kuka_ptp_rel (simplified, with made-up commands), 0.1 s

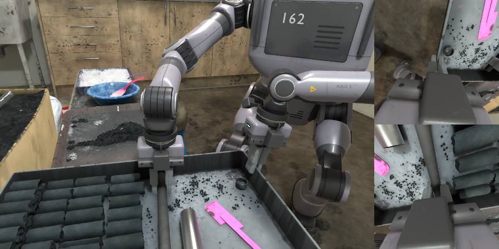R joints 64 16 -61 45 58 -87 -10, 582 -213 16, -1 0 -100, 56 -83 0, 21. L joints 71 6 -89 82 67 -78 116, 439 -39 45, 10 -13 -99, 63 -76 16, 5. Torso joints 74. Camera 967 38 402, -80 -40 -44, -46 89 3

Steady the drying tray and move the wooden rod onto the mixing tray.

R: PTP_REL {A1 0.18, A2 0.23, A3 0.11, A4 0.58, A5 0.06, A6 -0.50, A7 0.24}
R: GRIP(0.0)
L: GRIP(0.1)
